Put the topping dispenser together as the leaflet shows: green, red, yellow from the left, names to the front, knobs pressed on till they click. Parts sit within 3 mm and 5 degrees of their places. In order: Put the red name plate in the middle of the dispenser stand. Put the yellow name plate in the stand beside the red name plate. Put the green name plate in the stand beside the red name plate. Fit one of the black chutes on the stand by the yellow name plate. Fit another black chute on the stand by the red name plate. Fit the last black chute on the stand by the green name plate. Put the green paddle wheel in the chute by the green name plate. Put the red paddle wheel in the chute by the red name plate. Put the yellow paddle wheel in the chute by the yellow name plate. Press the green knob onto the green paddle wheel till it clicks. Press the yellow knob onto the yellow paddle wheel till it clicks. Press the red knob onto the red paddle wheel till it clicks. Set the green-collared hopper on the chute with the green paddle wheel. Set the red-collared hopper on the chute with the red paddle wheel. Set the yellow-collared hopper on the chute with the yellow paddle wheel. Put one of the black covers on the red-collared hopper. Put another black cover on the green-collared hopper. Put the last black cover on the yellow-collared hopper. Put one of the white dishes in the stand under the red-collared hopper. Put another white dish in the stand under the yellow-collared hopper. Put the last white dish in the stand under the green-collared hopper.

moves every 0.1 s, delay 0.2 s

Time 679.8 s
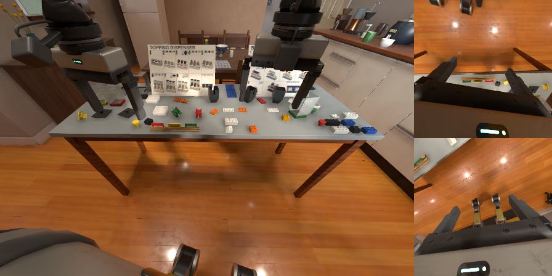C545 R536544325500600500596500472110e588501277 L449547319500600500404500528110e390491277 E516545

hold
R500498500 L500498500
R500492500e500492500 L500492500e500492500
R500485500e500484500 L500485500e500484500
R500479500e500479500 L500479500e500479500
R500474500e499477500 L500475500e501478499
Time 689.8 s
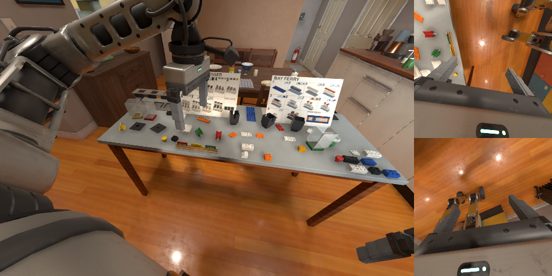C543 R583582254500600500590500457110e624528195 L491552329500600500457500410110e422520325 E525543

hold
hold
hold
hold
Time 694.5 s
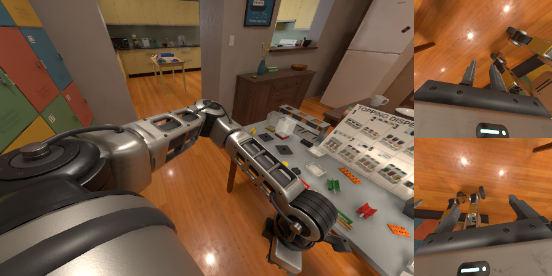C538 R586584224500600500570500429110e605529155 L543616277500600500452500412030e500548334 E545538

B500500562
B500500554
B500500546
R500500499 B500500538
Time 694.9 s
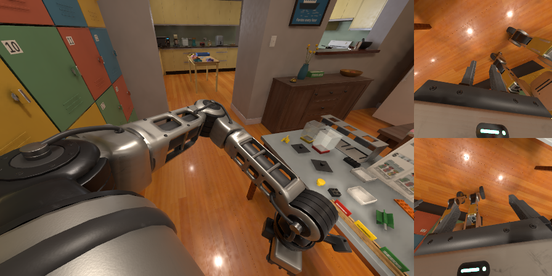C538 R586583224500600500570500429110e605529155 L543616277500600500452500412030e500548334 E545538

B500500529
B500500519
B500500509
R500500499 B503500502
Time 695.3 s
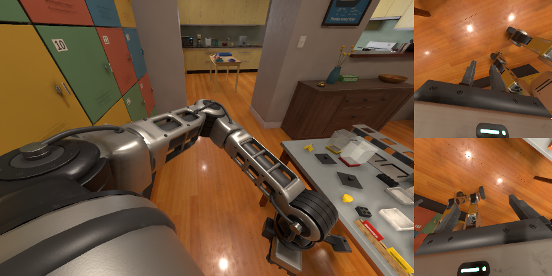C538 R586583224500600500570500429110e605529154 L543616277500600500452500412030e500548334 E545538

B510500500
L501500500 B519500500
B528500500
B536500499
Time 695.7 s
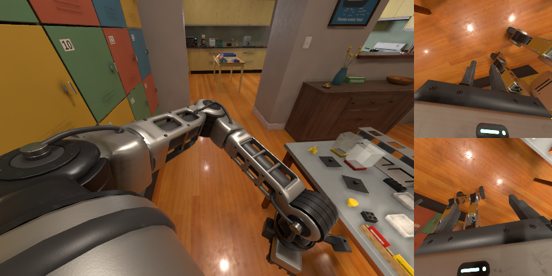C538 R586583224500600500570500429110e605529155 L543616278500600500452500412030e500548334 E545538

B544500499
B551500500
B556500500
B561500500
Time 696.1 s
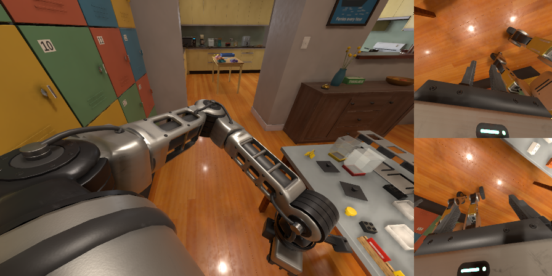C538 R586583224500600500570500429110e605529154 L543616277500600500452500412030e500548334 E545538

B565500500
B567500500
B569500499
B569500499
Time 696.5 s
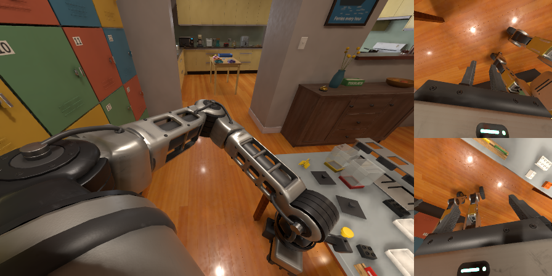C538 R586583224500600500570500429110e605529154 L543616277500600500452500412030e500547334 E545538

B568500499
B566500500
B564500500
B559500500
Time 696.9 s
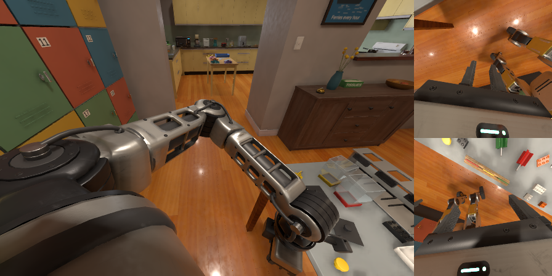C538 R586583224500600500570500429110e605529154 L543616277500600500452500412030e500547334 E545538

B553500499
B547500499
B540500500
B533500500
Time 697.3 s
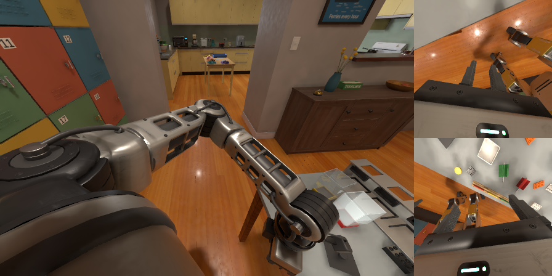C538 R586584224500600500570500429110e604529154 L543616277500600500452500412030e500547333 E545538

B524500500
B515500500
B506500500
B501500495
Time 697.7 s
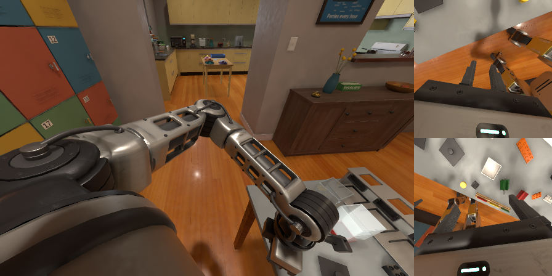C538 R586584224500600500570500429110e604529154 L543616277500600500452500412030e500547333 E545538

B500500487
B500500477
B500500468
R500500499 L500500500500501500500 B500500458
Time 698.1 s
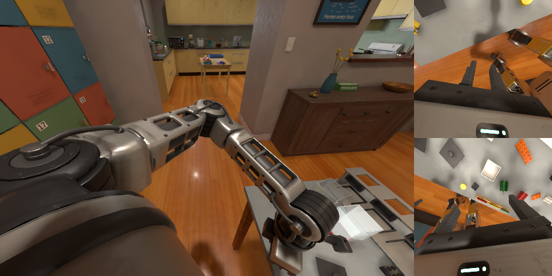C538 R586583224500600500570500429110e605529154 L543616277500600500452500412030e500548334 E545538

B501500450
L501500499 B501500443
B500500436
B500500430
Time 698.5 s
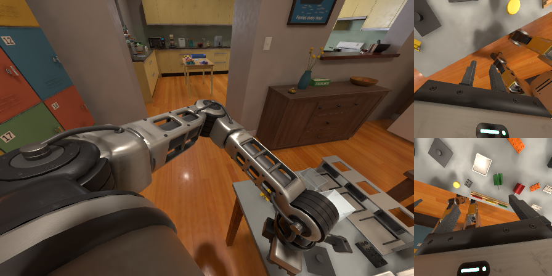C538 R586583224500600500570500429110e605529154 L543616277500600500451500413030e500547334 E545538

B500500426
B500500423
B500500421
R500500499 B500500420
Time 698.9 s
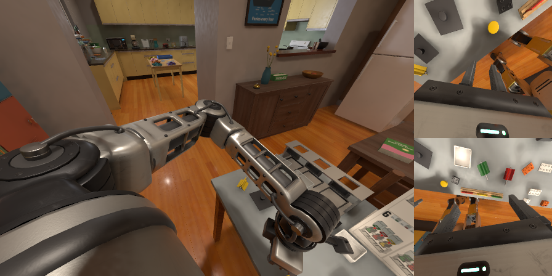C538 R586583224500600500570500429110e604529154 L543616277500600500451500413030e500547334 E545538

B500500420
B500500421
B500500425
B500500429
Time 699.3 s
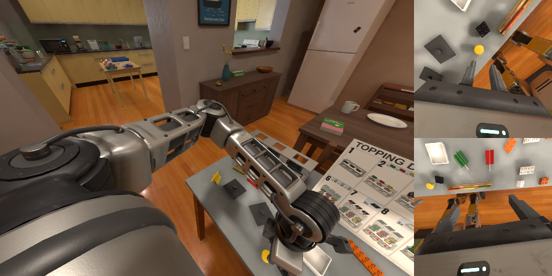C538 R586583224500600500570500429110e604530154 L543616277500600500451500413030e500547333 E545538

B500500434
B500500441
B500500448
B500500456
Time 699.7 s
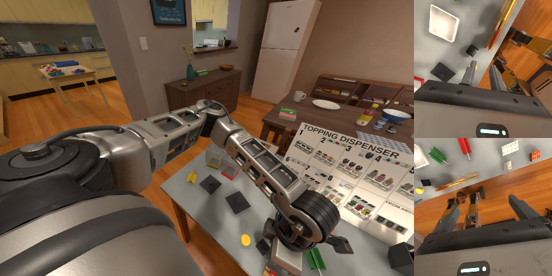C538 R586583224500600500570500429110e604530154 L543616277500600500451500413030e500547333 E545538

R500500501 B500500465
L500500501 B500500474
B500500484
R500500501 L499500501
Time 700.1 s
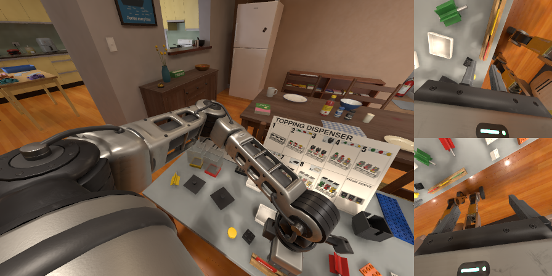C538 R586583224500600500570500429110e604530153 L543616277500600500451500413030e501548333 E545538

hold
hold
hold
hold
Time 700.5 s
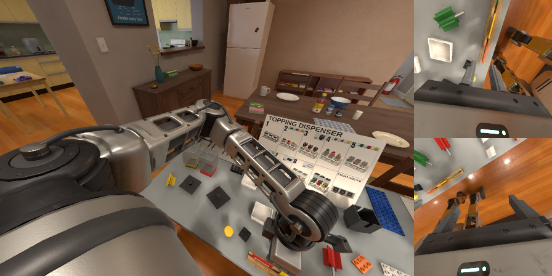C538 R586583224500600500570500429110e605529154 L543616277500600500451500413030e500547334 E545538

L500500505
L500501511
L500503521
L500505530
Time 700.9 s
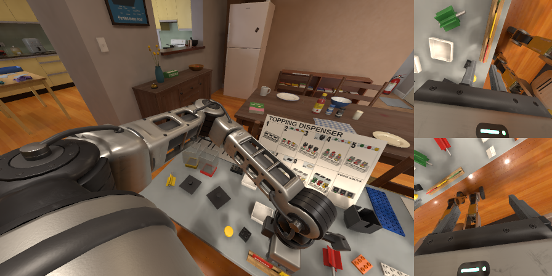C538 R586584224500600500570500429110e605529154 L543616278500600500451500413030e499547334 E545538

L500507533
L500509531
L500508523
L500506514500499500500
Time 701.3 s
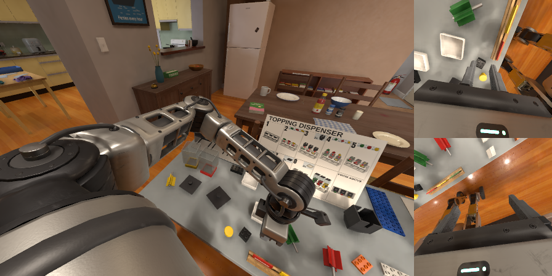C538 R586583224500600500570500429110e605529154 L543619291500600500451500413030e492547338 E545538

L500503506
L500501502
hold
hold
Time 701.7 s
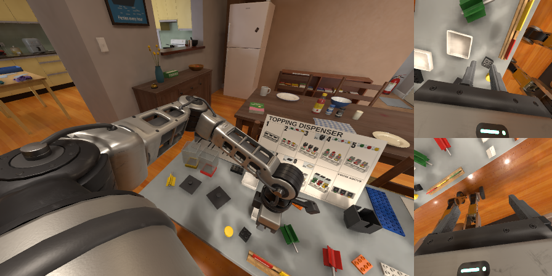C538 R586583224500600500570500429110e605529154 L543621297500600500452500413030e488547340 E545538

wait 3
L500502495
L500505488
L500509477
L500513468
L499515464
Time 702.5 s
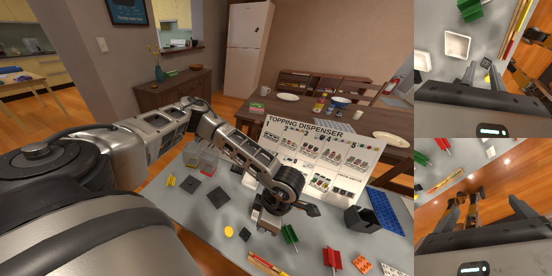C538 R586583224500600500570500429110e605529154 L543622294500600500452500412030e489548339 E545538

L499514465
L500510474
L500506484
L500503493
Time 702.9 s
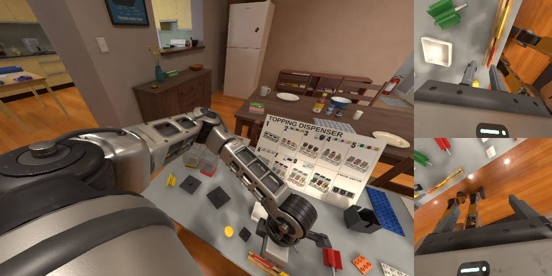C538 R586583224500600500570500429110e605529154 L543628280500600500452500413030e498554333 E545538

L500501498
hold
hold
L500500500
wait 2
L499503501
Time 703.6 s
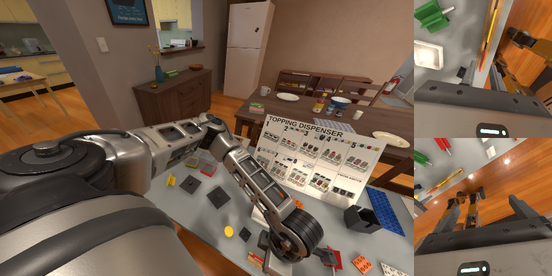C538 R586583224500600500570500429110e605529154 L543630275500600500452500412030e500556331 E545538

L498508502500501500500
L497514502
L498518501
L499516501
L500510500
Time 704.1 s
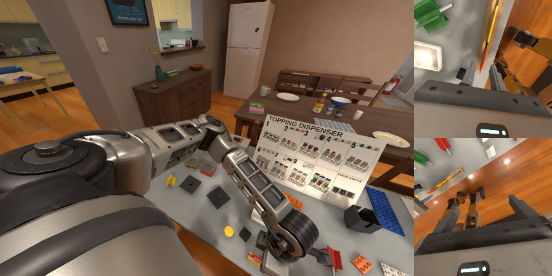C538 R586583224500600500570500429110e605529154 L542633276500600500451500413030e499558331 E545538

L500505500
hold
hold
L500500500500500500470
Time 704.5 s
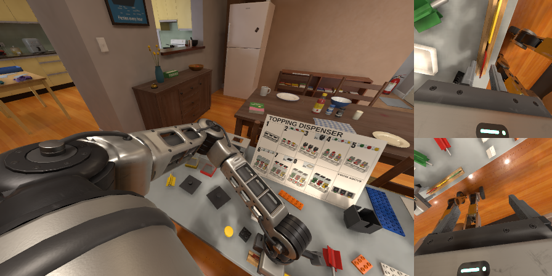C538 R586583224500600500570500429110e605529154 L542638276500600500451500413030e499560330 E545538

hold
hold
hold
hold
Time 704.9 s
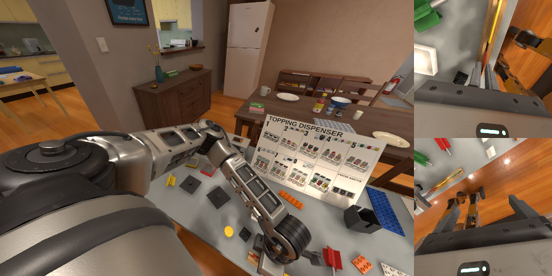C538 R586583224500600500570500429110e605529154 L542638276500600500451500413002e499560330 E545538

hold
L500494500
L500487501
L499476504
L497469509e495479511
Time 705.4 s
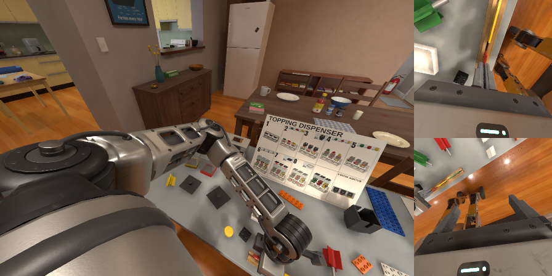C538 R586583224500600500570500429110e605529154 L542637276500600500451500413002e499560330 E545538

L491472523500498500500e483476517
L487478537500497500500
L484481545500497501500
L482483547500497501500
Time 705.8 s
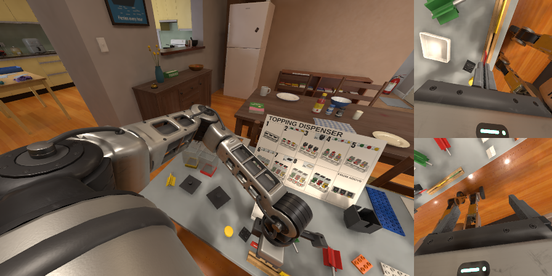C538 R586583224500600500570500429110e605529154 L540626281500600500452500412002e495552335 E545538

L481483548500497500500
L480483548500497500500
L479484547501497501500
L478485547501497501500
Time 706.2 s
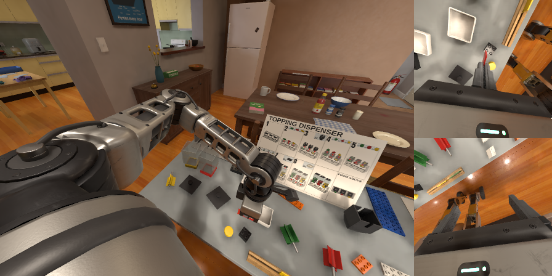C538 R586583224500600500570500429110e605529154 L531617304501600500456500410002e476544343 E545538

L476485546500496500500
L475485546500496500500
L474486545500497500500e461488495
L472487544500497501500
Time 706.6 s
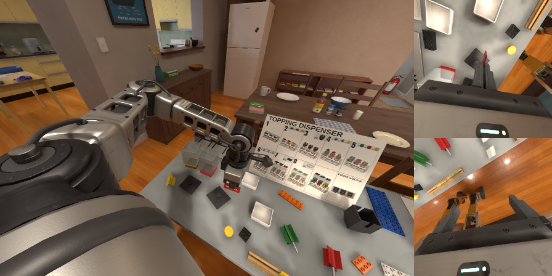C538 R586583224500600500570500429110e605529154 L521610325500600500461500408002e456538345 E545538

L470487543501496501500
L469488543501496500500
L468489542500497500500
L466489541500497500500
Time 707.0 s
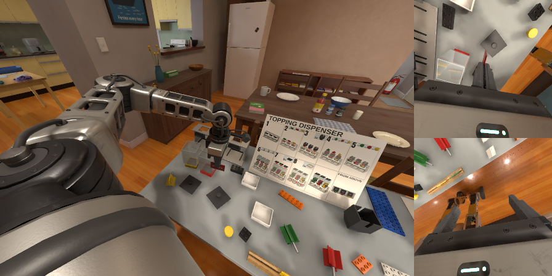C538 R586583224500600500570500429110e605529154 L509604344500600500466500406002e440534342 E545538

L465490539500496500500
L463491538501496501500
L461491537501497501500
L461492536500497500500
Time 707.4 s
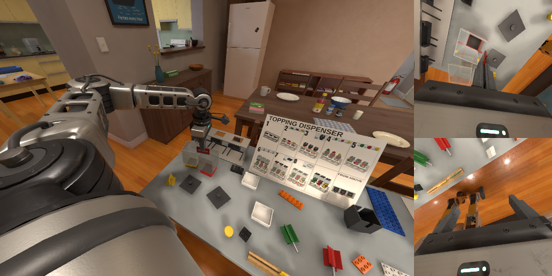C538 R586583224500600500570500429110e605529154 L494599362500600500471500404002e428534337 E545538

L460493535500497500500
L459494534500496501500
L458494533500496501500
L458494532501497500500
